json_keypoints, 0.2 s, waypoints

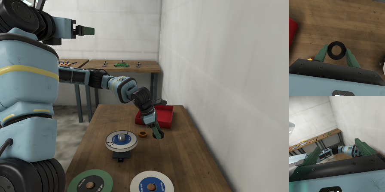R 318 28 554, 27 96 -7, 96 -27 -8, 110. L 628 170 83, 43 -6 -90, -13 -99 0, 56. Camera 499 -568 572, 7 93 -37, 100 -6 3
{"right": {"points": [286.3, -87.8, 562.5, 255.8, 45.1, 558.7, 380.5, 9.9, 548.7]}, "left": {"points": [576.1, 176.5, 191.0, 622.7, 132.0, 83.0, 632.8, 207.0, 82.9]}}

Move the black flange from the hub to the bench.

{"right": {"points": [286.3, -87.9, 562.4, 255.8, 45.1, 558.7, 380.5, 9.8, 548.7]}, "left": {"points": [575.6, 177.2, 153.6, 622.6, 137.3, 45.6, 631.6, 202.6, 45.4]}}
